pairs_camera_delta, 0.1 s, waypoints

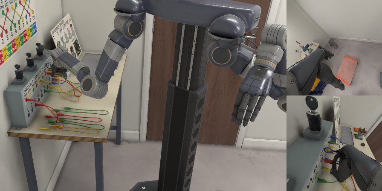R -489 -111 1668, -45 73 51, 19 -49 85, 0, tips 17 36 106, 19 51 107, 7 45 63, -10 43 56, -22 42 51. L 298 45 910, -5 86 50, 58 -39 72, 96, tips 15 12 123, 21 -106 124, 4 -106 125, -13 -107 122, -28 -104 102. Base. Camera 885, 5 -86 -50

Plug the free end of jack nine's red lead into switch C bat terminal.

R: position x=-3 y=+0 z=-1 rotation rx=+0.0 ry=-0.3 rz=+0.1 thumb thumb_x=+2 thumb_y=+11 thumb_z=-6 index index_x=+2 index_y=-9 index_z=-6 middle middle_x=+0 middle_y=+0 middle_z=+1 ring ring_x=+1 ring_y=+0 ring_z=+0 little little_x=+1 little_y=-1 little_z=+0 | L: position x=-1 y=+0 z=+0 | base forward=+0 left=+0 turn_left=+0.0
